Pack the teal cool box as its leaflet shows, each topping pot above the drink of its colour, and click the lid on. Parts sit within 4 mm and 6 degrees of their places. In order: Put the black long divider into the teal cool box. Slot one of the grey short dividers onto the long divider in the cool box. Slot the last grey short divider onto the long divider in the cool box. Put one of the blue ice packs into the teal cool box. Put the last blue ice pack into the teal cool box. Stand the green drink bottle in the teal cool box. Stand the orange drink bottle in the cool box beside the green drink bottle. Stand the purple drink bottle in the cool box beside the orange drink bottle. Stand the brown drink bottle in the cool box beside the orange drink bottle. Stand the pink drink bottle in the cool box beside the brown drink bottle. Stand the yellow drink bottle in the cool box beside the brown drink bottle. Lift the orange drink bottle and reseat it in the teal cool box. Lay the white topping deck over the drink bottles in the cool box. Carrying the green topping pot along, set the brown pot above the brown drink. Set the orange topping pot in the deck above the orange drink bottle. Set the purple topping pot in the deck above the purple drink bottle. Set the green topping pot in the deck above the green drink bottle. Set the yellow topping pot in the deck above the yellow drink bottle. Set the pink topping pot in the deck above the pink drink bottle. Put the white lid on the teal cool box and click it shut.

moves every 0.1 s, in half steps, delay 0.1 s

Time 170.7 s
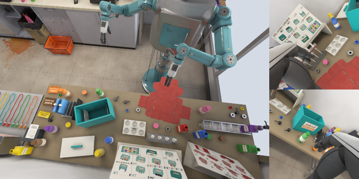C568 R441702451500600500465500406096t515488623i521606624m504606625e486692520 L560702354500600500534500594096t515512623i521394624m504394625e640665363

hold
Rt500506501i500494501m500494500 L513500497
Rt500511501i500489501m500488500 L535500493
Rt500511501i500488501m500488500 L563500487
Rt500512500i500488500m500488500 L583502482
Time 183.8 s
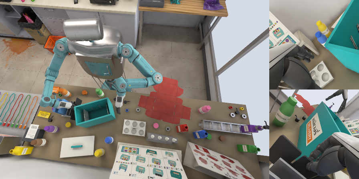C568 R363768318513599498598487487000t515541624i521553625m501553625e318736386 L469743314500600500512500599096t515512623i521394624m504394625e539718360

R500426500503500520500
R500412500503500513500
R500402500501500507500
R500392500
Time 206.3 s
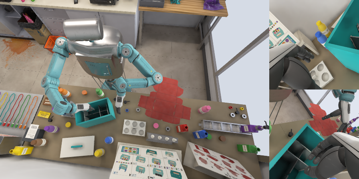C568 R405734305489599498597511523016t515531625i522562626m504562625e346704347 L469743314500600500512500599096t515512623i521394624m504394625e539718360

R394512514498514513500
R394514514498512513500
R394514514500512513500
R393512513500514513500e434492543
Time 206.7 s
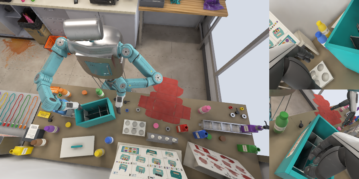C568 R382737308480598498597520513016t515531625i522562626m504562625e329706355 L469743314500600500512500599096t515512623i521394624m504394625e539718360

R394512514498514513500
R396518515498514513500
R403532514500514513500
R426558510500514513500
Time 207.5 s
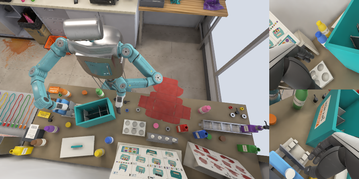C568 R350758313462592504592539492016t515531625i521562626m504562625e312710371 L469743314500600500512500599096t515512623i521394624m504394625e539718360

R500556500499506506500
R501530498
hold
R500500500500500500500
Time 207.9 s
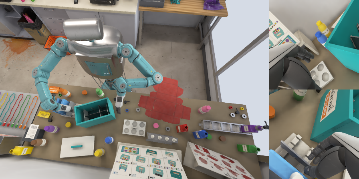C568 R349768313458591505590542489016t515531625i521562626m504562625e314715372 L469743314500600500512500599096t515512623i521394624m504394625e539718360

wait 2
R500512500
R498524499
R500530500
R500526500
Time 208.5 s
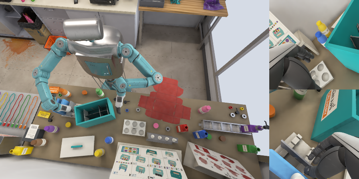C568 R349770313458591505590542489016t515531625i521562626m504562625e314716372 L469743314500600500512500599096t515512623i521394624m504394625e539718360

R500516500
R500506500
hold
hold
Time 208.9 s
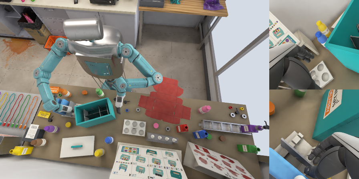C568 R349774313458591505590542489016t515531625i521562626m504562625e315717372 L469743314500600500512500599096t515512623i521394624m504394625e539718360

Rt500504500i500496500m500497500
Rt500506500i500494500m500495500
Rt500506500i500494500m500495500
Rt500506500i500494500m500495500
Rt500506500i500494500m500495500
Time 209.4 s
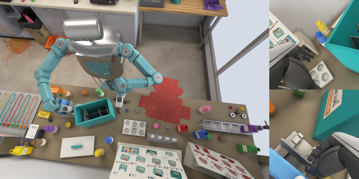C568 R349774313458591505590542489007t515536625i522557626m504558625e315717372 L469743314500600500512500599096t515512623i521394624m504394625e539718360

Rt500501499i499499499m500495500
Rt500505499i499496499m500499500
Rt502518493i499488495m500496497
Rt504531486i498480491m500492495
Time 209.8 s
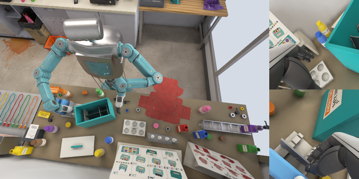C568 R349774313458591505590542489004t515536625i521555626m504555626e315717372 L469743314500600500512500599096t515512623i521394624m504394625e539718360

Rt505538480i497474487m501488493
R497498501i496475487
R497484501498500490500
R497468501497500479500t504536481m499489494
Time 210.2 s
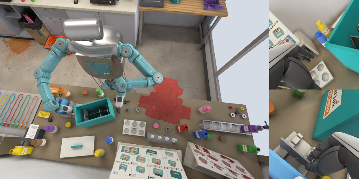C568 R350774313459591505590541489000t516539625i522553626m506554625e315717372 L469743314500600500512500599096t515512623i521394624m504394625e539718360

R497460501497500470500e475486519
R500458500497500465500
R501452498496500464500
R500444500495500466500
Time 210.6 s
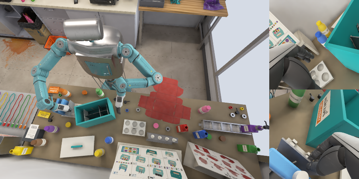C568 R350768313475597503596526488000t515541624i522554626m504554625e310715376 L469743314500600500512500599096t515512623i521394624m504394625e539718360

R502428501497500471500t505533483m501488494
R503412499499500479500
R503398499499498488500
R500390500
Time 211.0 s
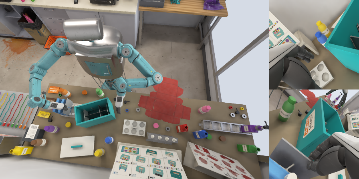C568 R351752312499600500599501487000t515542624i522554626m504555625e307712379 L469743314500600500512500599096t515512623i521394624m504394625e539718360

R503386499501498498500
R511388496501498498500
R527394491501498498500t505532483i497474486m501487493e514454464
R545406487501498498500
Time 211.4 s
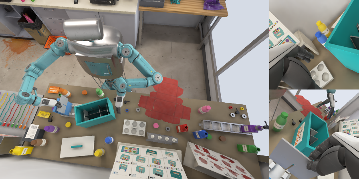C568 R352729312501600500599499489000t515542624i522554626m504555625e307705375 L469743314500600500512500599096t515512623i521394624m504394625e539718360

R573440481499496497500
R597474473
R607492469501498498500
R609494470502498496500
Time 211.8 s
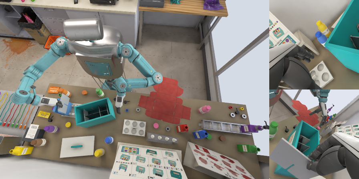C568 R363716309502600500600498491000t514542624i522554626m504555625e314699364 L469743315500600500512500599096t515512623i521394624m504394625e539718360

R609494470499498497500
R609494470499498497500
R607496471499498497500e571484457
R599500472
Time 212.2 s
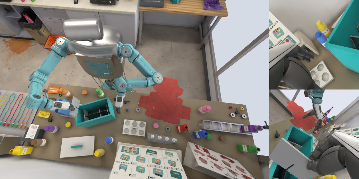C568 R389714302504600500600496493000t514542624i522554626m504555625e328698353 L469743314500600500512500599096t515512623i521394624m504394625e539718360

R571516480499498497500
R539528489
R514522494
R504508500498500499500
